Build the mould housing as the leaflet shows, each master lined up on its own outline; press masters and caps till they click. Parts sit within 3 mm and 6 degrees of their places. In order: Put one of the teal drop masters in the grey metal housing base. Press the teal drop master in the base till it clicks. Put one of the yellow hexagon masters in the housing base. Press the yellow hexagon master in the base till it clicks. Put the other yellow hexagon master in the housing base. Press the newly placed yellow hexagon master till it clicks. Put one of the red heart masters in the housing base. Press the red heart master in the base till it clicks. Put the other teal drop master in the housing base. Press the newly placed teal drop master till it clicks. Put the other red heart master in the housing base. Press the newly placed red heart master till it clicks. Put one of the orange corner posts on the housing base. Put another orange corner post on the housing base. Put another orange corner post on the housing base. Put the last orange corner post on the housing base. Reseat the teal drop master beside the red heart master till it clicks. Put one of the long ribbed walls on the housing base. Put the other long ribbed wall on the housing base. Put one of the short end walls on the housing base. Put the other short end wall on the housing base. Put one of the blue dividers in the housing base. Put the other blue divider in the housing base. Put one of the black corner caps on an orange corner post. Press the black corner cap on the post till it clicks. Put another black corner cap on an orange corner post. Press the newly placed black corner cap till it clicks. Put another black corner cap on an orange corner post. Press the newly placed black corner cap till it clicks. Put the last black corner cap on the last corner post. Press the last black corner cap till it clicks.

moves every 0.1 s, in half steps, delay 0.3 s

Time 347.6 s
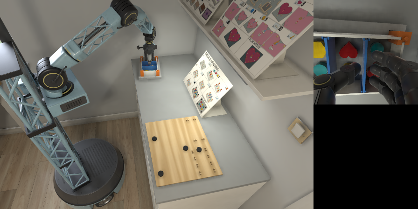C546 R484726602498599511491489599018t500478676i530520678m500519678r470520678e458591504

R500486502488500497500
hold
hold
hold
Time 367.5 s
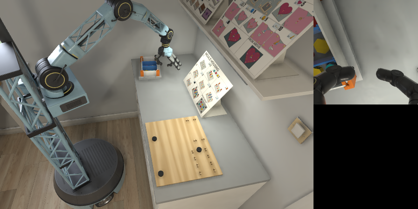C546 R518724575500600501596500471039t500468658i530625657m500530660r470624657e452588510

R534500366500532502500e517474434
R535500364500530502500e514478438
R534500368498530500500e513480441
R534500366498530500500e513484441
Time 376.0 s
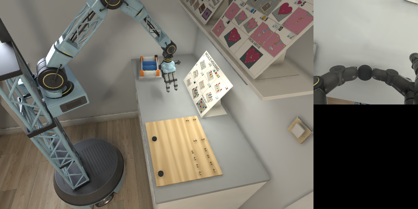C546 R519720525500600500541500409024t500474658i530597676m500521660r470595677e447568490

R457510615502484500500
R465512599502486500500
R472516578502490500500
R483518547500494500500
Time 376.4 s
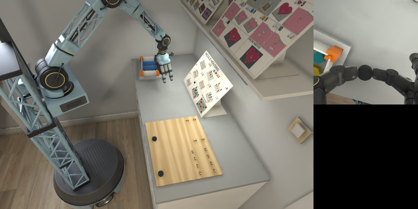C546 R510721550500600500551500414023t500474658i530597676m500521660r470595677e442571503

R493518523
R497514505
hold
hold
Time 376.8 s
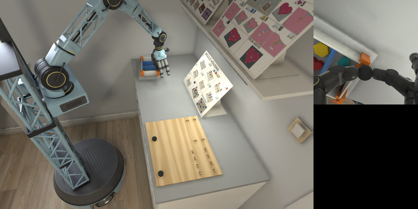C546 R504724567499600500557500418023t500474658i530597676m500521660r470595677e440576511

hold
R502504498502500502500
R503508497501500504500
R503510497
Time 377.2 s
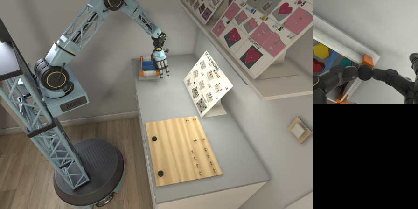C546 R504726568499600500558500418023t500474658i530597676m500521660r470595677e441577512

R500506498
R498506500
R500506500
R500506500
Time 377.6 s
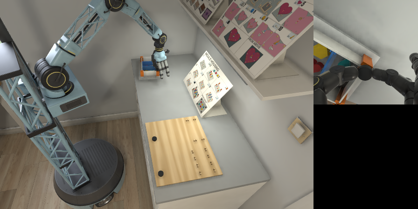C546 R504727567498600500558502418023t500474658i530597676m500521660r470595677e442578511

R500506500
hold
hold
hold
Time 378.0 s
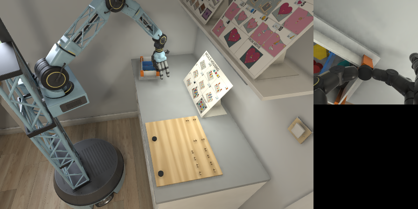C546 R504728567498600500558502418023t500474658i530597676m500521660r470595677e443579512

Rt500502499m500497499
Rt500500501m500499500
Rt500499500m500501500
hold
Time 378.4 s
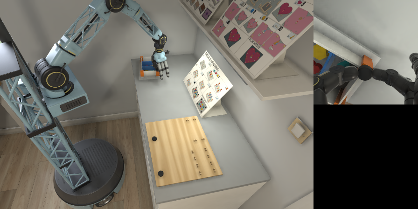C546 R504728567498600500558502418023t500474658i530597676m500521660r470595677e443579512

Rt500499500m500501500
Rt500498500
Rt500494500i500502499m500505499r500502499
Rt500494500i500514492m500507500r500516491
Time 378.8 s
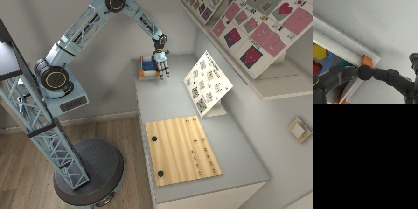C546 R504728567498600500558502418026t500473658i530597676m500523660r470595677e443579512

Rt500497500i500517490m500505500r500519489
Rt500500499i500516490r500519488
R500496500t500501500i500512491r500515489
R500490500i500509493r500511491
R500482498i500507493r500507494
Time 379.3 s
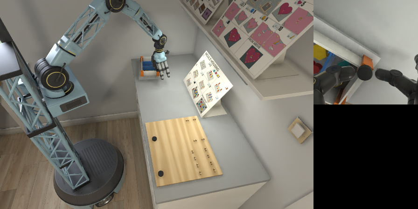C546 R504729567498600500558502418036t500468658i530605672m500528660r470603672e443579512

R503480495t500501500i500505495
R507482487
R513490480498500498500r500501499
R516496477
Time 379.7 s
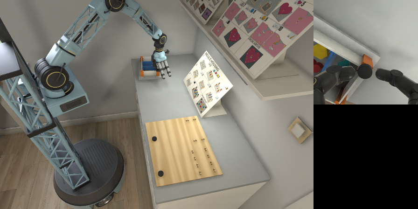C546 R504727567498600500558502418037t500468658i530621660m500529660r470623658e442578511

R513500478499500496500
R510504482
R504508491
R500516498
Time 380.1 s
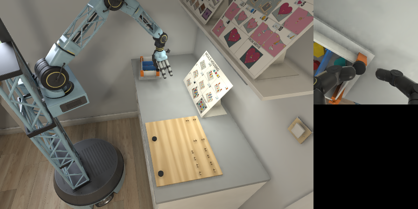C546 R506724564499600500558501418036t500469658i530624657m500529660r470624657e442576510

R500520500
R498522500
R500528498
R500530498t500498503
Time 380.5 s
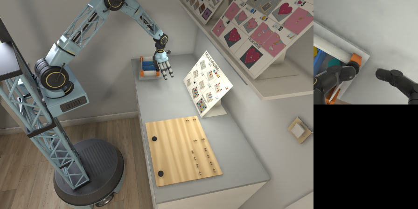C546 R508726562500600500558500418036t500469657i530624657m500529660r470624657e442576509

hold
hold
Rt500496506
Rt500496507
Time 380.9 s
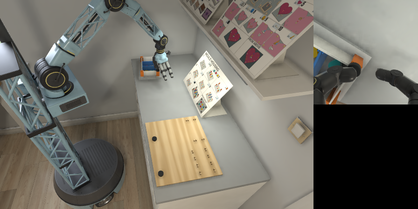C546 R507727562500600501558501418034t500471654i530624657m500529660r470624657e443577509

R501520494t500493508m500502500
R501500494t500493509
R502480492t500492509m500501500
R499476475t500493507e491480486
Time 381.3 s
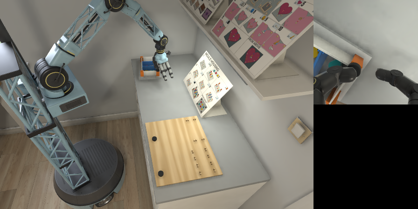C546 R507727562499600502558502418034t500471653i530624657m500529660r470624657e444577509

R498482452e496474472
R502492418498498500500t500502497
R503496396t500504495
R501500377
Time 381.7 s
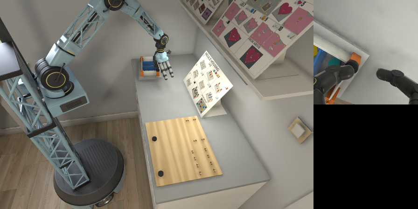C546 R508725561500600501558501418041t500466661i530624657m500530660r470624657e442575507

R501498367500498500500
R500500363
R500500363
R502500365500498502500
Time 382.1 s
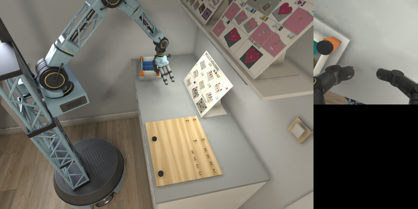C546 R508723544500600500559500419040t500466659i530624657m500530660r470624657e443568497

R502500363
R502500363498498500500e508480420
R500500365498498500500e508482422
R500500365
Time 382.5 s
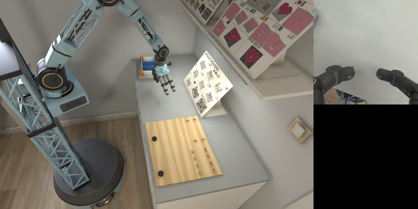C546 R508723513500600500560500420039t500467658i530624657m500530660r470624657e445562482

R502500363500498500500
R502500363
R502500363500498502500
R500500365
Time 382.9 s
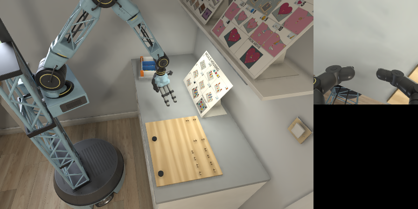C546 R509723486500600500561500421039t500467658i530624657m500530660r470624657e446558466

R500500363498498500500
R500498363498498500500
R502498365e496502417
R502500365500498500500
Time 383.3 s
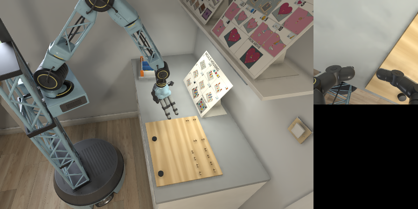C546 R509723458499600501562501422039t500467658i530624657m500530660r470624657e447557450

R502500363500498500500
R500500363
R500502365498498500500
R500504365
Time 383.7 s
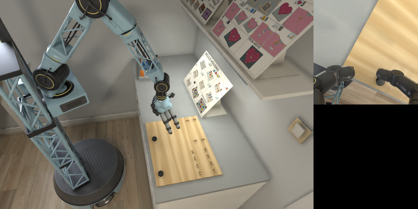C546 R510723431500600500564500423039t500467658i530624657m500530660r470624657e446557433

R500506365500498500500
R502508365500498500500
R502514365
R502520367498498500500e497536421
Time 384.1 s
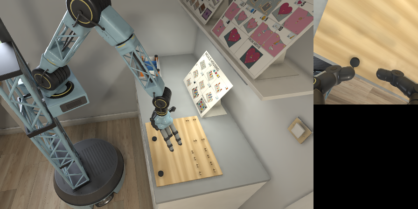C546 R510723403500600500565500424039t500467658i530624657m500530660r470624657e445559418

R501526371
R500534383
R499540405498498500500
R500540438
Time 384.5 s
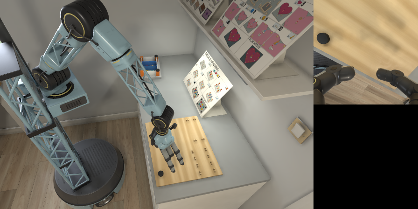C546 R511725379500600501566501425039t500467658i530624657m500530660r470624657e445565401

R499532467
R498518489
R500506498
hold
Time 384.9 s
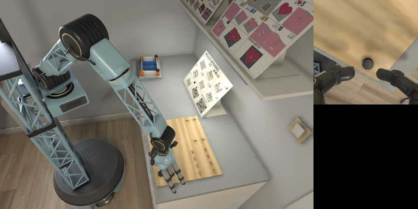C546 R511734356499600500567501426039t500467658i530624657m500530660r470624657e446574389

hold
hold
R500508502
R501520504
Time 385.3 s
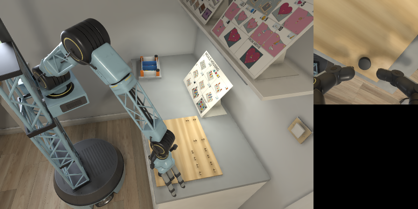C546 R511736355500600500567500426039t500467658i530624657m500530660r470624657e447576388

R501532504
R502534502
R500528500
R500520500
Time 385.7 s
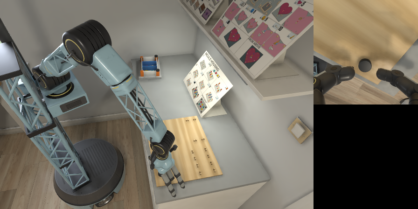C546 R512739355500600500567500426039t500467658i530624657m500530660r470624657e448577388

hold
hold
R500502500
hold
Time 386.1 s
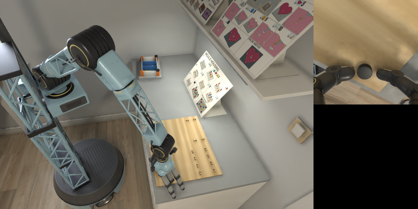C546 R512744355500600500567500426039t500467658i530624657m500530660r470624657e451581387

hold
Rt500504500m500497500
Rt500505500m500495500
hold
R500500500500498500500t500504500m500496500
Rm500496500
Rt500503500m500496500
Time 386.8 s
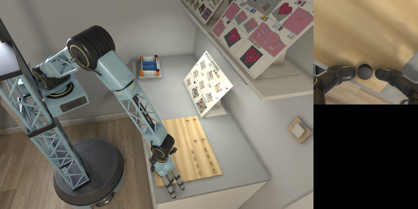C546 R512744355500600500567500426035t500470658i530624657m500528660r470624657e451581387

Rt500503500m500496500
Rt500500499i500500501m500499499r500499501
Rt500501499i500497503m500496498r500496504
Rt500502498i500493506m500494497r500493506
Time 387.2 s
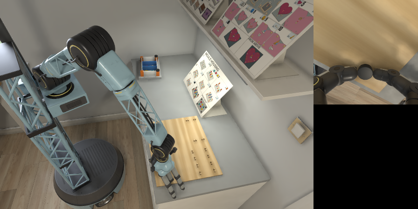C546 R512744355500600500567500426027t500473658i530624657m500523660r470624657e451581387

R500496502i500493506r500492506
R500488502t500504499i500492506m500494498r500492506
R499472506i500492506r500492506
R497452514i500492506r500492505
R494438534t500505499i500492505r500492505
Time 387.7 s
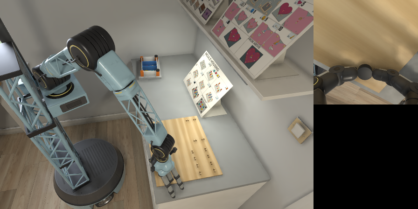C546 R512744355500600500567500426025t500473657i530619662m500522659r470618662e451581387

R488432563i500492505m500494498r500492505
R483436593i500492505r500492505e471434555
R479444612t500504498i500492505r500492505e471436563
R476456624r500493504e478444571
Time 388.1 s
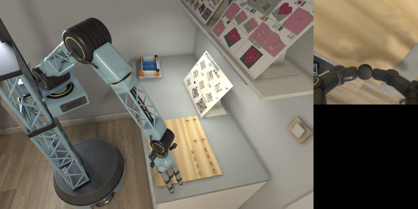C546 R511737357500600500567500426024t500473658i530611668m500521659r470609668e447575390

R477466630e483450576
R476476634e487458577
R476484634
R476492634
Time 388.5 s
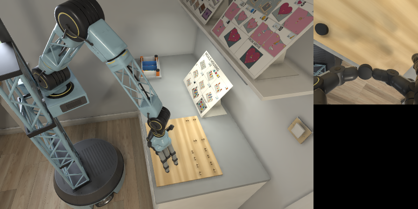C546 R507724379500600499567499426024t500474658i530600674m500522659r470599675e442562403

R476496634
R475500636502500500500
R475500636
R476500634
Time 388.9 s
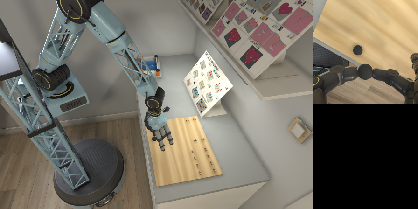C546 R502720406500600499567499426024t500474658i530599675m500522659r470597676e439554420

R474500634
R474500634
R475500636e492492570
R477498636
